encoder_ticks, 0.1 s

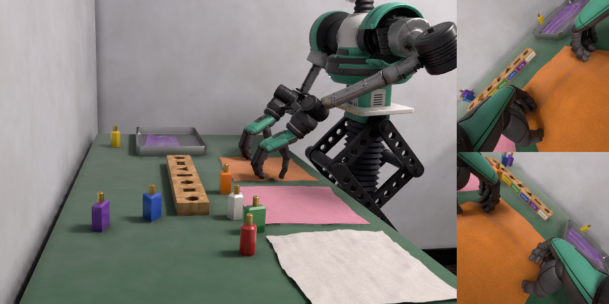R joints 25 9 -60 105 -5 -82 52, 393 89 15, 0 4 -100, 98 20 0, 41, tips 14 16 125, 21 71 125, 4 72 125, -13 68 122, -28 69 109. L joints 75 83 -107 122 30 -33 59, 403 283 15, 0 -2 -100, -98 22 -1, 41, tips 14 -15 124, 21 -70 126, 4 -72 125, -13 -70 121, -28 -75 110. Torso joints 289. Base. Camera 767 1430 370, -20 -95 -24, -98 19 5
2334,2150,1362,3243,1992,1117,2638,41,14,16,125,21,71,125,4,72,125,-13,68,122,-28,69,109,2897,2990,827,3435,2390,1675,2724,41,14,-15,124,21,-70,126,4,-72,125,-13,-70,121,-28,-75,110,289,0,0,2048

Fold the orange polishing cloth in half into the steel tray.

2333,2151,1360,3239,1988,1124,2640,32,15,20,124,21,68,125,4,68,126,-13,62,122,-28,64,109,2893,2988,825,3430,2381,1681,2732,37,15,-16,124,21,-65,126,4,-68,125,-13,-65,121,-28,-71,110,288,0,0,2048
